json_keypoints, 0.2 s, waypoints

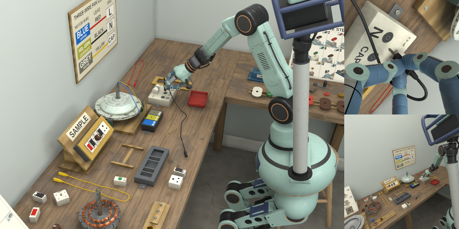R 523 -200 876, 66 9 -74, 73 13 67, 0, tips 0 -3 143, 10 2 145, -9 2 145. Base. Camera 86 1452 1894, 20 -80 -57, -96 -26 3
{"arm": {"points": [443.5, -211.7, 965.1, 515.7, -201.6, 869.3, 530.4, -199.0, 882.7], "thumb": [0.0, -3.5, 142.7], "index": [9.7, 2.3, 144.9], "middle": [-9.2, 2.2, 145.1]}, "base": [0.0, 0.0, 0.000]}

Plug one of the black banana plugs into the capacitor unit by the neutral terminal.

{"arm": {"points": [445.3, -209.9, 946.2, 513.7, -199.9, 845.6, 545.3, -195.6, 877.6], "thumb": [0.0, 13.6, 130.6], "index": [-20.3, -11.7, 119.9], "middle": [20.8, -11.8, 120.1]}}
